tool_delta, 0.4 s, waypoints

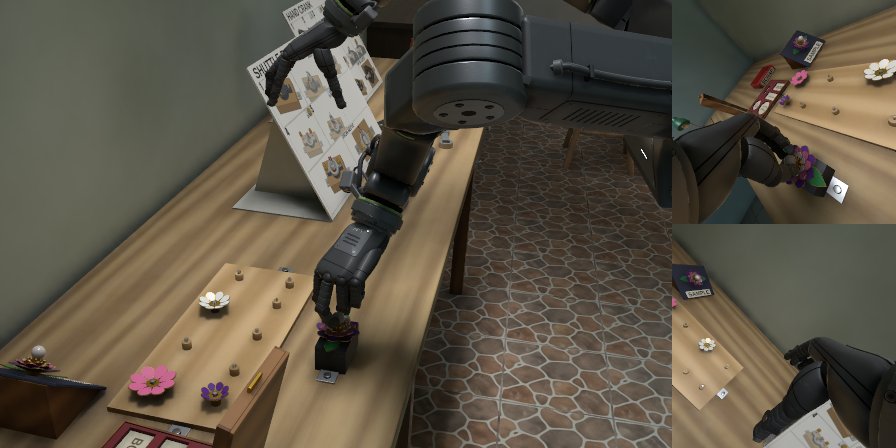R -40 312 1014, 0 100 0, -99 0 15, 81, tips 13 -10 103, 18 89 104, 3 90 105, -11 90 102, -24 88 86. L 6 513 777, 0 100 1, 67 -1 74, 12, tips 13 -28 104, 20 -51 105, 5 -54 105, -8 -34 56, -18 -33 50. Base. Camera 582, 0 45 89, 100 -1 0

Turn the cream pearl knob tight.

R501500500500500500500 L499499501501499494494t500495498i499504499m500501499r500500499l500500500 B500500500
